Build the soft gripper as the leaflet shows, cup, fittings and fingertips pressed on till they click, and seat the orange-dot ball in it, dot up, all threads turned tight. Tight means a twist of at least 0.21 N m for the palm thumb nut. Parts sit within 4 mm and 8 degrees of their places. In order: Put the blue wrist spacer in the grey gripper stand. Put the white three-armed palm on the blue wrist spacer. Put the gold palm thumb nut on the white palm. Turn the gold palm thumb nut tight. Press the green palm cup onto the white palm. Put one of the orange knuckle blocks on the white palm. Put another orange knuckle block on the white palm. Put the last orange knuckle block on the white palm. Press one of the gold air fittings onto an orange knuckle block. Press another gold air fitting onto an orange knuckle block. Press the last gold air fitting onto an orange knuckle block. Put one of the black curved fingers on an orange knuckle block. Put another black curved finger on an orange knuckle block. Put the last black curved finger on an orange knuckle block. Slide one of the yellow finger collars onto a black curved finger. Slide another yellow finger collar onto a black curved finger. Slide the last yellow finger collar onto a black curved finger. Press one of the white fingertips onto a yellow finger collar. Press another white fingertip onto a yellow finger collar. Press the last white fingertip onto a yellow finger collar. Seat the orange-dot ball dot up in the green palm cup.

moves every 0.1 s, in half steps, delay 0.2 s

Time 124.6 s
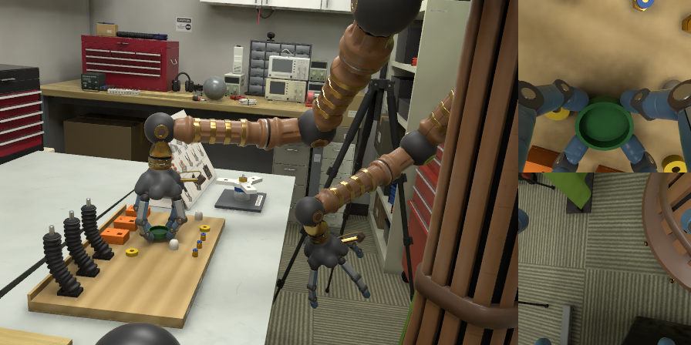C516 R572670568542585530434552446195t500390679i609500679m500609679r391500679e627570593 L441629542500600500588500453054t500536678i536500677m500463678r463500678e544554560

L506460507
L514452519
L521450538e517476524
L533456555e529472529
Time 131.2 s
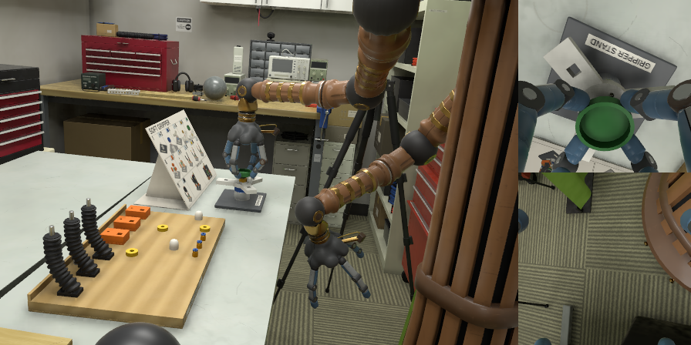C516 R573670568542585530434552446195t500390679i609500679m500609679r391500679e627570593 L494612640500600500588500453053t500536678i536501677m500463677r463501677e578528578

L501498498
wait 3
Lt500486494i480499491m500521491r521500491
L499500498t500494498i492500497m500509497r508500497
Lt500501500i501500500m500499500r499500500
L499502498t500501500
Lt500501500i501500500m500499500r499500500
Lt500502500i502500500m500498500r498500500
Lt500505500i505500500m500495500r495500500
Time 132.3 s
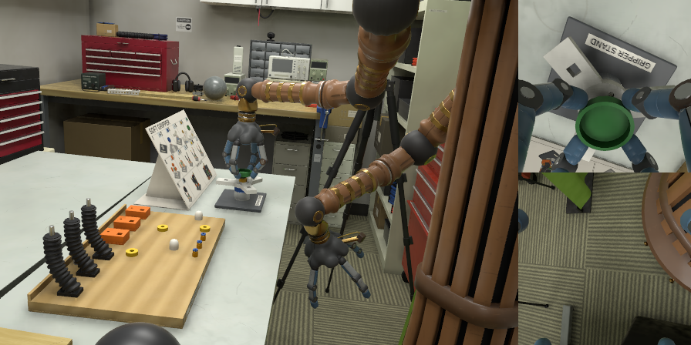C516 R573670568542585530434552446195t500390679i609500679m500609679r391500679e627570592 L494612640500600500588500453057t500538678i538501678m500461678r461501678e578528578

Lt500511500i511499501m500490501r490499501
Lt500509500m500492501r492499501
hold
Lm500498500r498500500
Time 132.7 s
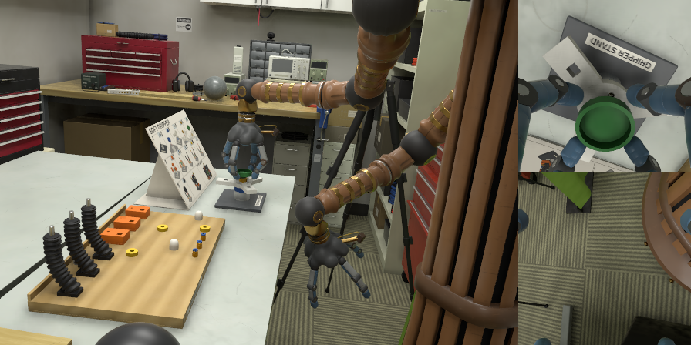C516 R572670568542585530434552446195t500390679i609500679m500609679r391500679e627570592 L494612640500600500588500453073t500547678i546500678m500454678r454500678e578529578

L502496499
L502492499m500499500r499500500
L499482498
L499470498
L499454496500498500500
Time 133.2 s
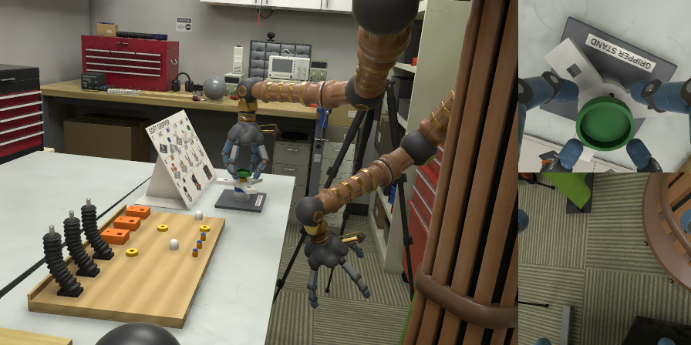C516 R572670568542585530434552446195t500390679i609500679m500609679r391500679e627570592 L494612640500600500588500453079t500550678i549500679m500451678r451500679e578528578

L496440493500496500500
L487428489500496500500e498468515
L478418481500494500500e493462519
L468412474500492500500e485462519
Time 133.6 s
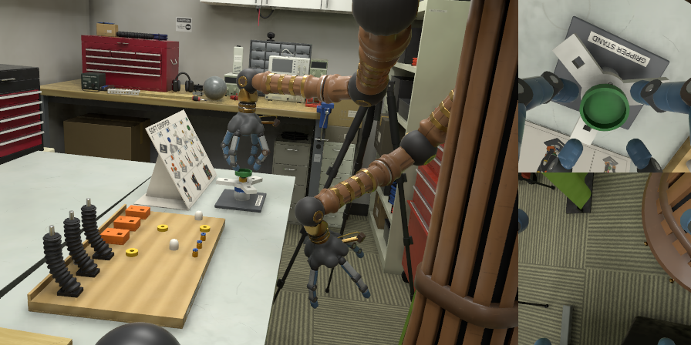C516 R573670568542585530434552446195t500390679i609500679m500609679r391500679e627570592 L494602639500600500589500454079t500550678i549500679m500451678r451500679e579525579

L458412468498492501500e476462519
L447418461498492501500
L439428455500492500500
L429446448499490498500
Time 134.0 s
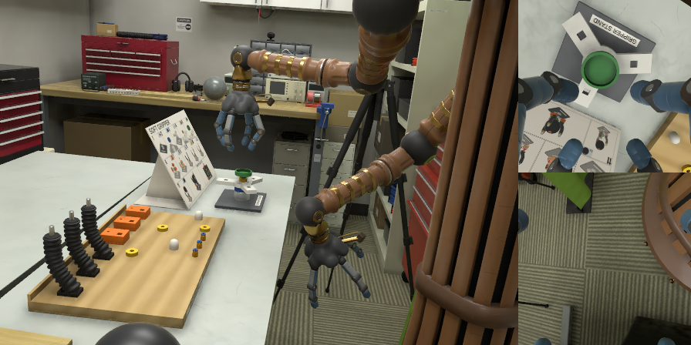C516 R573670568542585530434552446195t500390679i609500679m500609679r391500679e627570592 L488586635500600501591501458079t500550678i549500679m500451678r451500679e578517583

L421462442498490499500e437484512
L416478439498492501500e434488509
L415490437500492500500e431494505
L415500437500492500500e427502500
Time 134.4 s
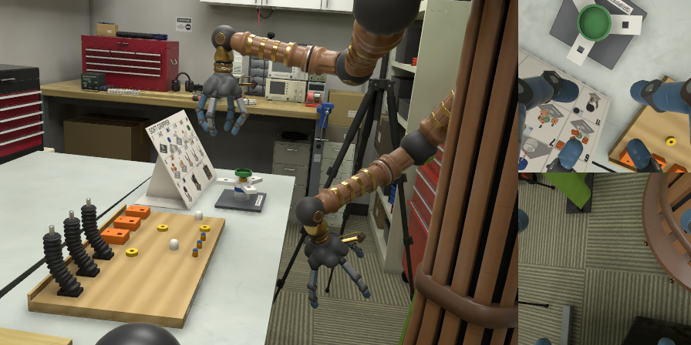C516 R573670568542585530434552446195t500390679i609500679m500609679r391500679e627570592 L471571623500600500594500465079t500550678i549500679m500451678r451500679e568512586

L415506437500492500500e426504496
L418514438501492502500e426504494
L418520438501490502500e426508490
L420526440499490502500e425510486
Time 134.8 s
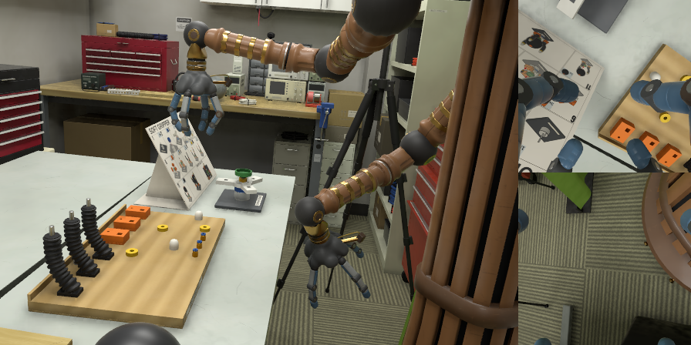C516 R572670568542585530434552446195t500390679i609500679m500609679r391500679e627570593 L452571610501600500596499471079t500550678i549500679m500451678r451500679e553511586

L423534441499492502500
L428548446501492502500
L433558448501492502500
L442570456501492502500e440526472
